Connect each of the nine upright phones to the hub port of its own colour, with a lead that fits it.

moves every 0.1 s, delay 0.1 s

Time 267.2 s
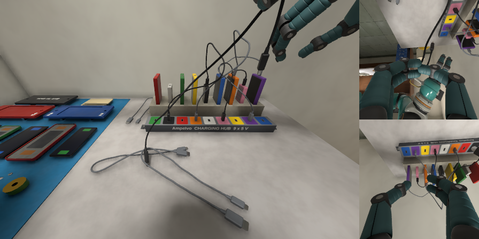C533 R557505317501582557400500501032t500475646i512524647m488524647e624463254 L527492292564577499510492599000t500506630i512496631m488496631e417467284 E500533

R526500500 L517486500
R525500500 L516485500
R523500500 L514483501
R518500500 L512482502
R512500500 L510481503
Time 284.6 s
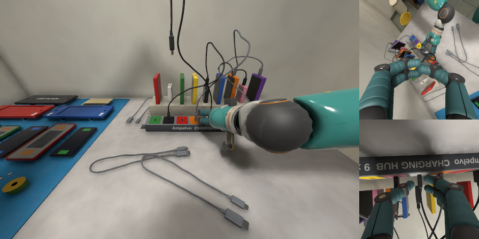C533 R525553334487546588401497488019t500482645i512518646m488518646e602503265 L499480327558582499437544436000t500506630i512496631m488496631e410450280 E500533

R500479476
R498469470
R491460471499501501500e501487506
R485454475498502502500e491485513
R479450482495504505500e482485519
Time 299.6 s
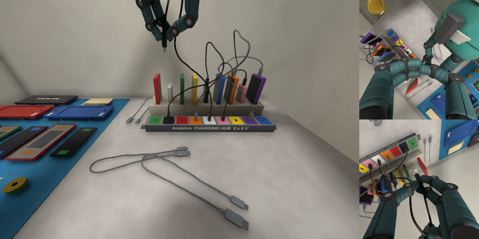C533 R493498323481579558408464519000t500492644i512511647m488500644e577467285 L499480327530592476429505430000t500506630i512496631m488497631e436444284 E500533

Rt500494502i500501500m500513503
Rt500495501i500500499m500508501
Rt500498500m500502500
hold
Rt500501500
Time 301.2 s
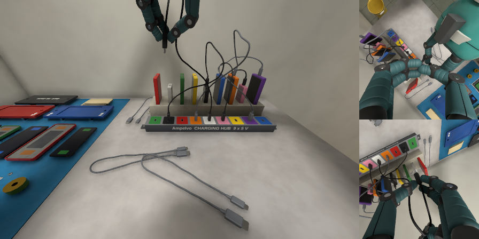C533 R493498323481579558408464519003t500488646i512510647m488505647e577467285 L499480327530592476429505430000t500506630i512496631m488497631e437444284 E500533

Rt500513494i500489495m500492495
Rt500525487i500480490m500483490
Rt500532480i500474486m500478486
Rt500529481m500481488
hold
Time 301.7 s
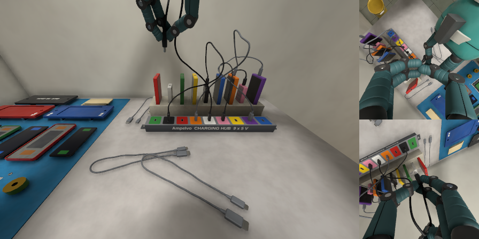C533 R493498323481579558408464519000t500492644i512510647m488497643e577467285 L499480327530592476429505430000t500506630i512496631m488497631e437444284 E500533

Rm500484490
hold
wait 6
Lt500494496i500505497m500504497
Lt500501497i500498498m500498498
Lt500508500i500491500m500490500
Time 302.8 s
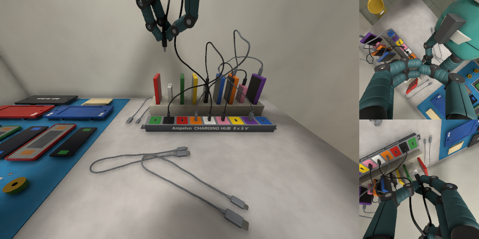C533 R493498323481579558408464519000t500493644i512510647m488497643e577467285 L499480327530592476429505430000t500506630i512496631m488497631e437444284 E500533

Lt500511500i500488500m500488500
Lm500490501
hold
hold
hold
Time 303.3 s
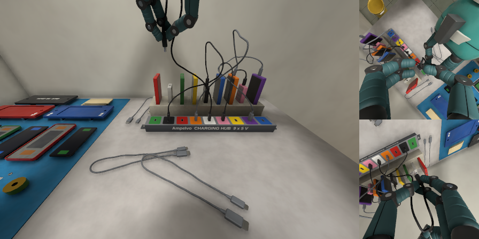C533 R493498323481579558408464519000t500493643i512510647m488497643e577467285 L499480328530592476429505430016t500517629i512484630m488484630e437444284 E500533

Lt500501501
hold
L497497500
L490491500
R500501502500502500500 L479483499502504499500t500499500
R499503507499505500500 L467478497506511498500
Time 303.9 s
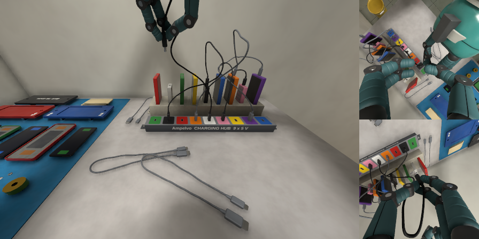C533 R493498323481579558408464519000t500493643i512510647m488496643e577467285 L497479328529592476429504430017t500518630i512484630m488484630e435443284 E500533

R498507515498509500500 L458480495510520496500e462490491
R497511524497515500500 L454487492514529495500e454494488
R497515533497521500500 L453495490517535494500e451502486
R496517539498525500500 L453500489519538495500e451507483
R496519542499527501500 L453503488520539496500e453508481
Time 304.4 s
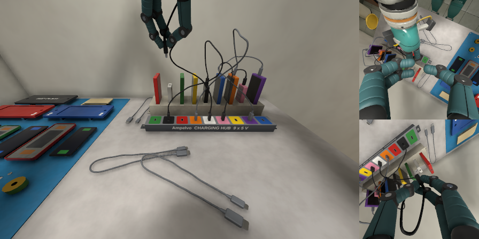C533 R492502333494582557415466540000t500493643i512510647m488496642e569468287 L476471325529594483408522467016t500517630i512484630m488484630e415440279 E500533

R496523543499527501500 L454507488519540497500e455510480
R497524542500523500500 L455507488518540499500
R498527538502518500500 L457507489517538500500
R499527530502512500500 L464504490515532500500
R499528521501507500500 L475504492510523500500
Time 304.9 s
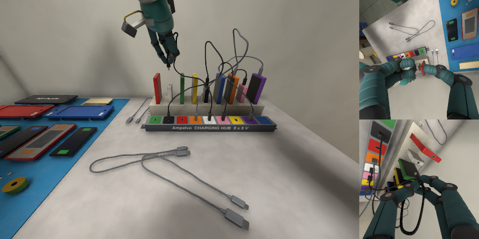C533 R491514354519582554440466573000t500494643i512510647m488495642e546471286 L452473319527596496414526544016t500517630i512484630m488484630e391445268 E500533

R500525512501503500500 L486503495506513501500
R500519506 L495501499502505501500
R500512502
hold
L500500500500500500500
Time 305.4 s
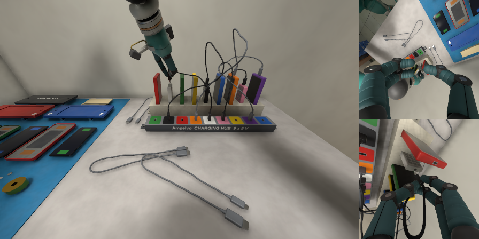C533 R491526361523582553445465576000t500494643i512510647m488495642e538476284 L444475317526597500426520564016t500517630i512484630m488484630e385447263 E500533

hold
hold
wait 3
R501501502501500505500
R502503503502500509500
R502506503501500507500
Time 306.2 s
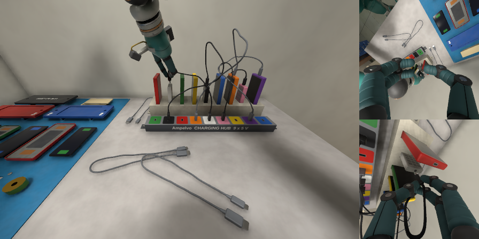C533 R491526361520582554446463576000t500494643i512510647m488495642e540477284 L444475317526597500426520564016t500517630i512484630m488484630e386447263 E500533

R501506501501500503500
R500506500
R501506499
R501504499500500501500
hold
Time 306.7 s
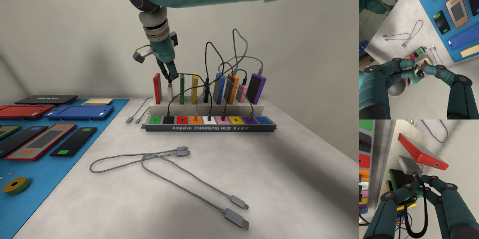C533 R492529361515582556449458575000t500494643i512511647m488495642e544479285 L444475317526597500426520564016t500517630i512484630m488484630e385447263 E500533

hold
hold
L500500500
hold
hold
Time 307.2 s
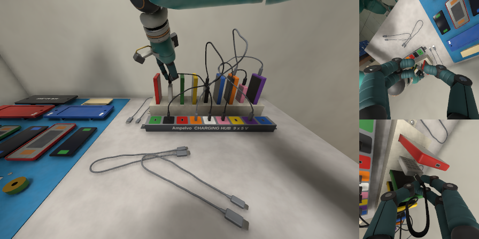C533 R492529361514582556449458575000t500495643i512511647m488495642e544480285 L444475317526597500426520564016t500517630i512484630m488484630e385447263 E500533

R501505500t500528481i500469483m500484489
R502508500500500500500t500529480i500469482m500483489
R503510499500500501500i500468482
R504511499500500501500
R504513499500500501500
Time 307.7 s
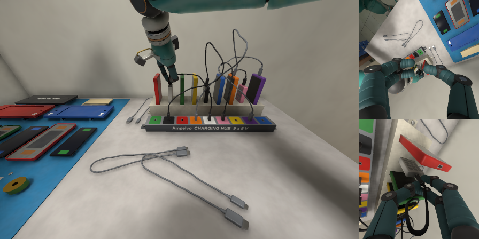C533 R492531361512582557449456574000t500496642i512512647m488495642e545481285 L444475317526597500426520564016t500517630i512484630m488484630e385447263 E500533

R504513499e504503500
hold
R503510500
R501505501
R500499501498501498500
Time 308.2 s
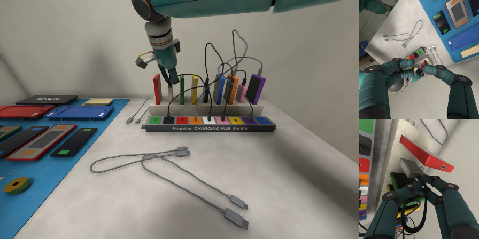C533 R492532361511581558450455574000t500498641i512513648m488495642e547481285 L444475317526597500426520564016t500517630i512484630m488484630e386447263 E500533

R500498501
hold
hold
Rt500522485i500470484m500487491
Rt500517490i500474488m500491495
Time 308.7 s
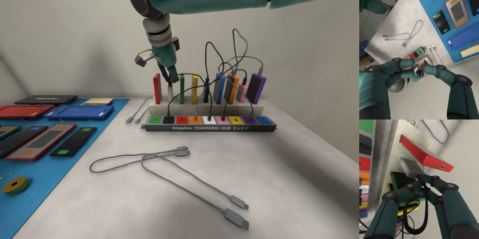C533 R492531361513582556450457575000t500497642i512513648m488495642e546480285 L444475317526597500426520564016t500517630i512484630m488484630e385447263 E500533

Rt500512494i500478491m500495497
Rt500509495i500481492m500497498
Rt500510495m500496498
hold
Rt500510495m500496498
Rt500500498i500491495m500506501
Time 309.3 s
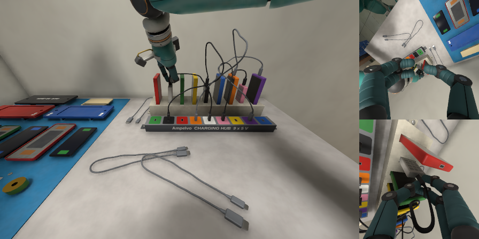C533 R492531361513582556450457575000t500496643i512513648m488496643e546480285 L444475317526597500426520564016t500517630i512484630m488484630e385447263 E500533

Rt500484502i500507498m500523504
Rt500474503i500517499m500532504
Rt500475503i500519499m500529504
Rm500518501
Ri500506500
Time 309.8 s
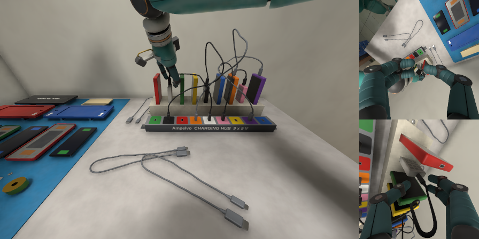C533 R492531361513582556450457575039t500471645i512528647m488525647e546480285 L444475317526597500426520564016t500517630i512484630m488484630e385447263 E500533

Ri500501500
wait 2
R500499499
R499492495
R499482488
R498471477
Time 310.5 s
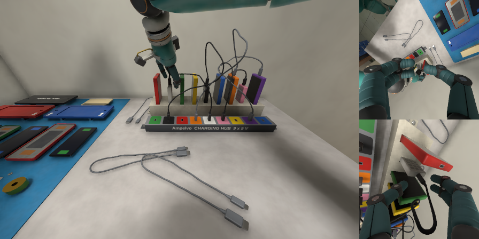C533 R492530360513582556450457575046t500468645i512531646m488531647e546480285 L444475317526597500426520564016t500517630i512484630m488484630e385447263 E500533

R499465467500498499500
R503467456500493496500
R508474448500487493500e530488502
R515483445501479488500e536488501
R523488446503473483500
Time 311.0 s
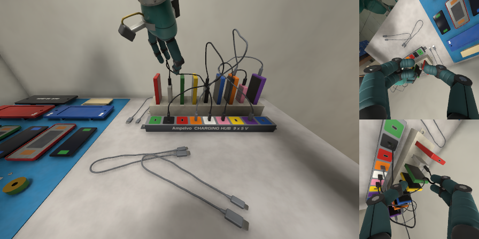C533 R493514341511581558440459569046t500468645i512531646m488531647e558474287 L444475317526597500426520564016t500517630i512484630m488484630e385447263 E500533

R535493453503469479500
R544493463503468478500
R551494474503469478500
R551496483504473479500
R540497491503480484500
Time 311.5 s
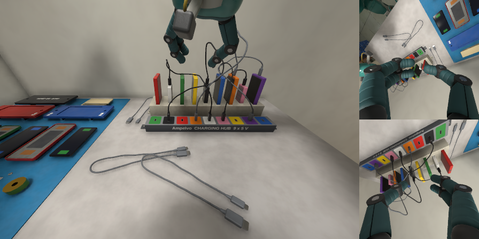C533 R511508319503574568404484522046t500468645i512531646m488531647e585466283 L444475317526597500426520564016t500517630i512484630m488484630e385447263 E500533

R526498496502487490500
R512499499501493495500
R503500500500498498500
hold
hold
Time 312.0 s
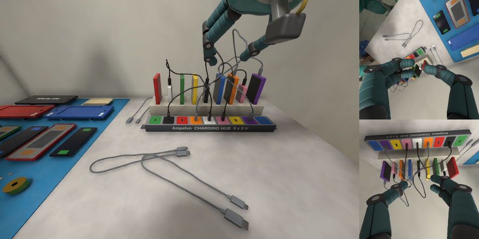C533 R524507316500570571400500500046t500468645i512531646m488531647e599462276 L444475317526597500426520564016t500517630i512484630m488484630e385447263 E500533

hold
hold
hold
R509500500500499500500t500505500i500495500m500495500e511495493 L506505498501503500500t500495500i500505500m500505500
R521500500500498500500 L513510495502507501500
R538499500501496500500t500505500i500495500m500495500 L524518490503513503500t500500499i500500501m500501500
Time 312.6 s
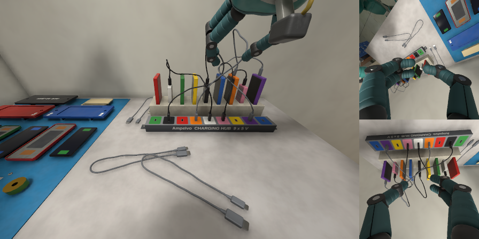C533 R526507317500571571400500499042t500470645i512529646m488529647e600462275 L446476316526597500428519567011t500515630i512486630m488486631e386447263 E500533

R551499500502495500500t500501500i500500501m500499500 L534525486504518504500t500498498i500501499m500501499
R560499500502494500500t500509498i500493499m500493498 L544532483505523504500t500498500i500502500m500502500e514510515
R562499500502494500500t500502500i500497500m500497500 L548536481506526505500t500499499i500503499m500502499e519511519
R563499500502494501500t500508498i500493498m500493498 L550539480505528505500t500497498i500504498m500504498e525514522
R563499500502494501500t500498501i500501500m500501501 L550541480505528505500t500501500i500499500m500499500
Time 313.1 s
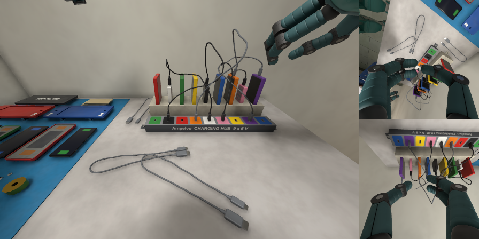C533 R555507317492568573401500490029t500477645i512523646m488523646e626457250 L466492307518598500459508591006t500512628i512489630m488489630e391452270 E500533

R563497501502494500500 L549540481505528505500t500498500i500501500m500501500
R562499500502493500500 L548543481504528505500t500496499i500503499m500503499
R560498500502493500500 L545546482503528505500t500494497i500505498m500505498
R556498500502494500500 L542549483502528505500t500502501i500499501m500499501
R542498501502496501500 L535553486502528505500t500504503i500497502m500497502
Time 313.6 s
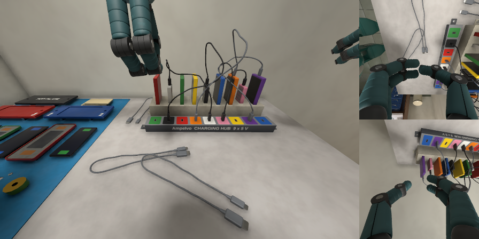C533 R588506317484566574402500478031t500475645i512524646m488524647e636445215 L491515297508600500510499599000t500507626i512493628m488493628e411463282 E500533

R527499501501497500500 L529556489502527504500e533525509
R512499501 L520560493501523504500
R504500500 L513562495501519503500
L507557497501513502500
L503549499501507501500
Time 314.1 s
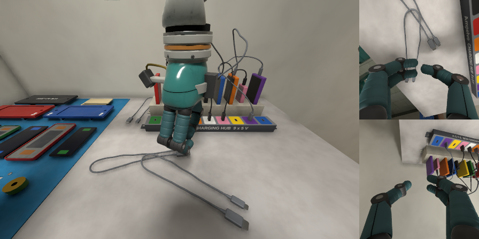C533 R598505317481565574403500475031t500475645i512524646m488524647e635442208 L503546292501600499551500586005t500512630i512490630m488490630e428478286 E500533

L500536500500503500500
L499523500500501500500
L500511501
L500504500
hold
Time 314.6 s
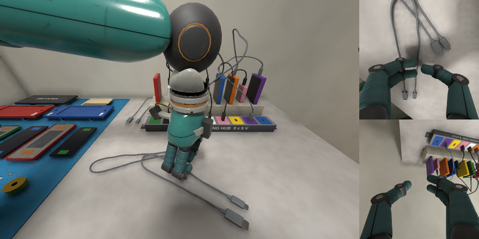C533 R598505317481565574403500475031t500475645i512524646m488524647e635442208 L503560292500600500555500584005t500512630i512490631m488490630e430487284 E500533

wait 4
L499500499
L498502499500502500500
L497503499500503500500
L497503498501502500500
L498503498501502500500
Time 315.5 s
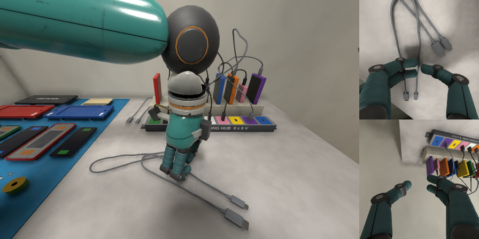C533 R598505317481565574403500475031t500475645i512524646m488524647e635442208 L503561292500600500557500582005t500512630i512490631m488490630e429487284 E500533

L499505499
L500506500
L500506500
L500506500
L500506500
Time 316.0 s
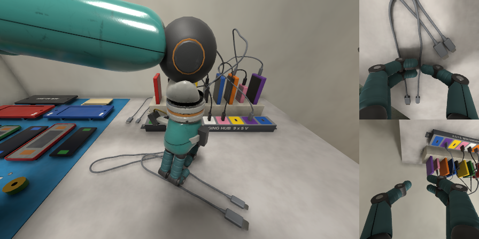C533 R598505317481565574403500475031t500475645i512524646m488524647e635442208 L502563291500600500558500581005t500512630i512490631m488490630e429489284 E500533

L500506500
L500506500
L500506500
L500505500
L500500500
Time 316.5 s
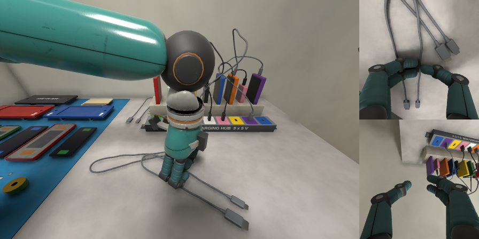C533 R598505317481565574403500475031t500475645i512524646m488524647e635442208 L502566291500600501558499581005t500511629i512490630m488490630e429490283 E500533

hold
Li500499501
hold
Lm500500501
hold
Lt500495500i500505500m500505500
hold
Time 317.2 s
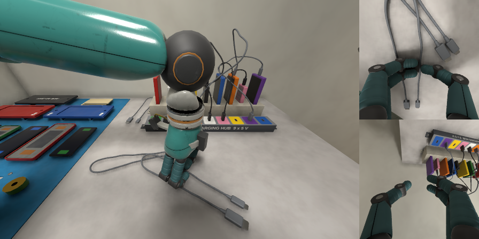C533 R598505317481565574403500475031t500475645i512524646m488524647e635442208 L502566291500600500558500581005t500512630i512490630m488490631e429490283 E500533

L500501500t500495500i500505500m500505500
Lt500496500i500505500m500505500
L500502500t500496500i500505500m500505500
L500502500t500500499i500505500m500505500
Lt500498498i500502498m500502498
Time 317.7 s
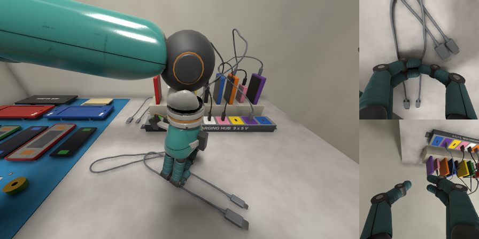C533 R598505317481565574403500475031t500475645i512524646m488524647e635442208 L502566291500600501558499581000t500507630i512495631m488495631e429490284 E500533

L500502500t500494496i500504497m500504497
L500501500t500491495i500506496m500506496
Lt500491494
hold
hold
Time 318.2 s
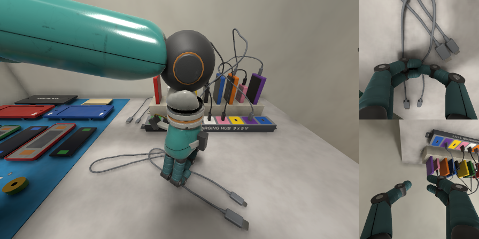C533 R598505317481565574403500475031t500475645i512524646m488524647e635442208 L502566291500600500558500581000t500506630i512496630m488496631e429490283 E500533

Lt500492495
hold
hold
hold
L500499500
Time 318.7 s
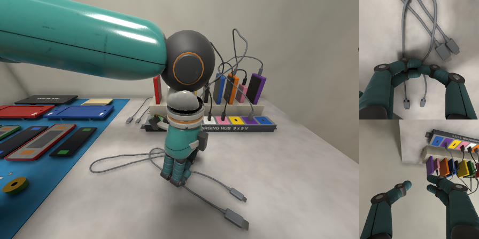C533 R598505317481565574403500475031t500475645i512524646m488524647e635442208 L502566291500600500558500581000t500506630i512496631m488497630e429490283 E500533

L500493500
L500483501
L500469502500499499500
L501457502500498497500
L501445505500496495500
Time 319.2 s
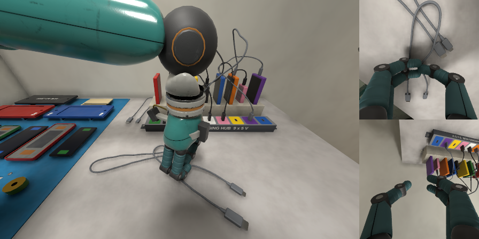C533 R598505317481565574403500475031t500475645i512524646m488524647e635442208 L502559291501600500558499582000t500506630i512496631m488497630e428486284 E500533

L502439508499495493500
L503436512499494491500
L504436514498493489500
L505436517498492488500
L507437518498492488500i500507496
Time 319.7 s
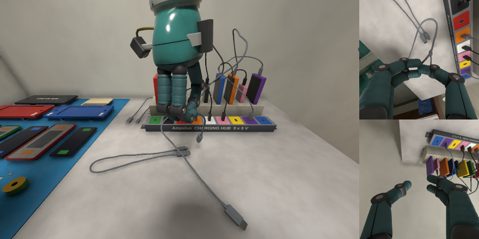C533 R598505317481565574403500475031t500475645i512524646m488524647e635442208 L504527296515599500549493587000t500506630i512496631m488497630e421472285 E500533

L511439519498492488500e497475499
L515441519497492488500
L522443518497492488500
L530448515497492488500
L539455513497493488500
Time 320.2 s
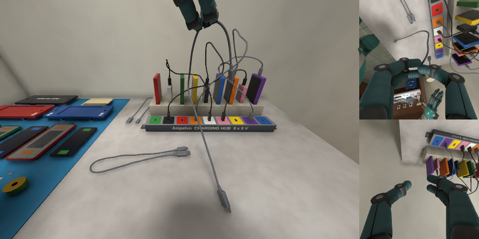C533 R598505317481565574403500475031t500475645i512524646m488524647e636442208 L512494306536593500532488594000t500506630i512496631m488497630e422460285 E500533

L547463512496493488500
L554472512496493488500e539490503
L557479512496493488500
L552486513496493489500
R499501500 L545491513497494490500
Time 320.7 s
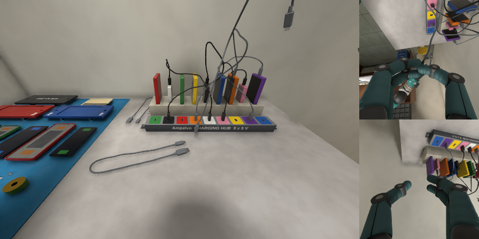C533 R598505317481565574403500475031t500475645i512524646m488524647e635442208 L538476313555583499517490598000t500506630i512496631m488497630e441454287 E500533

R494506499501502500500 L532494512498496493500
R487513498501504500500 L521494511499498496500
R479520498502506500500 L510491509500499498500
R475524498502508500500 L503490506500499499500
R470525498503509500500 L499489505
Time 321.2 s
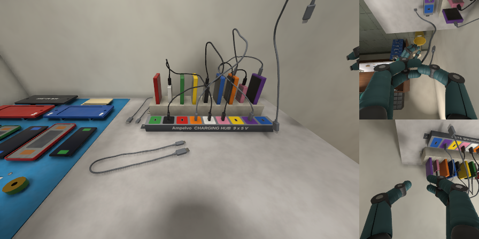C533 R593511316485564576402501480031t500475645i512524646m488524647e636444211 L554471319564577499510493599000t500506630i512496631m488497630e455453285 E500533

R462527497505511500500 L499486507
R453528497506512500500 L500483509
R446522496506513501500 L500482509
R444514495506513501500 L500483509
R446505495506513500500e461555566 L499483508
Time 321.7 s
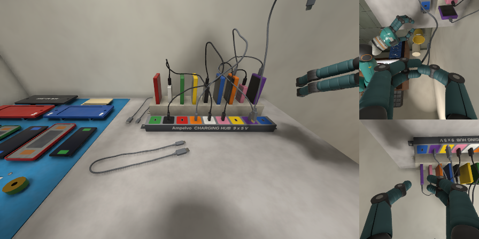C533 R571524314500557582400501499031t500475645i512524646m488524647e634464235 L554463323564577499510493599000t500506630i512496631m488497630e460447283 E500533

R450499495505512500500e453546560 L499484507
R462495496504509500500e459532544 L500488505
R476496497503506500500 L500494504
R490497499 L501497502
R497499499
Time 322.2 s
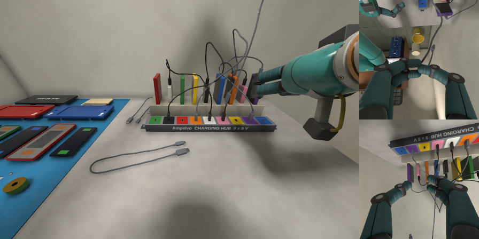C533 R549524312515550585402500517031t500475645i512524646m488524647e615486262 L554456326564577499510493599000t500506630i512496631m488497630e466442280 E500533

hold
hold
hold
hold
hold
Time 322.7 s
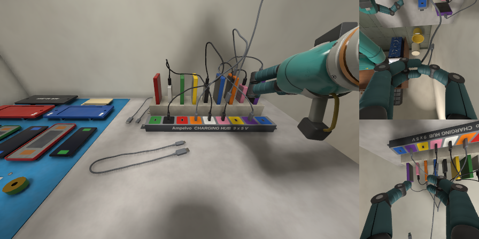C533 R548524312515550585402500518031t500475645i512524646m488524647e613486263 L554456326564577500510492599000t500506630i512496631m488497630e467441279 E500533

hold
hold
hold
hold
hold
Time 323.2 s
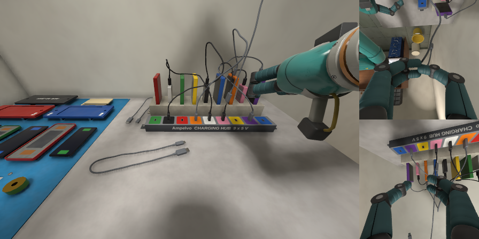C533 R548524312515550585402500518031t500475645i512524646m488524647e614486263 L554456326564577500510492599000t500506630i512496631m488497630e467441279 E500533

hold
hold
L500496499
L500491499
L500485497
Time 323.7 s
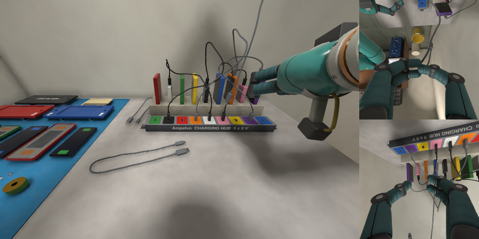C533 R548524312515550585402500518031t500475645i512524646m488524647e614486263 L554455326564577500510492599000t500506630i512496631m488497630e467441279 E500533

L500481495
L500481493
L501486493
L500499496
L500510499
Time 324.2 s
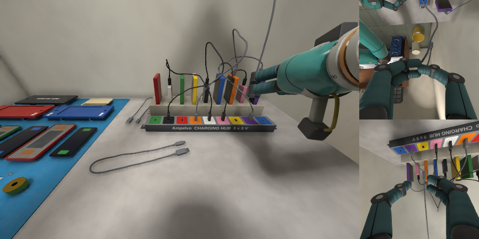C533 R548524312515550585402500518031t500475645i512524646m488524647e614486263 L554447324564577500510492599000t500506630i512496631m488497630e469436276 E500533

L499518505
L500519508
L500516507
L501511505
hold
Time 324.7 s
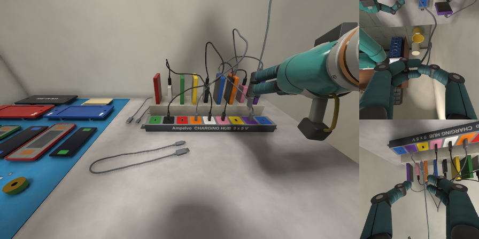C533 R548524312515550585402500518031t500475645i512524646m488524647e614486263 L554454326564577500509492599000t500506630i512496631m488497630e467441279 E500533

hold
hold
hold
hold
hold
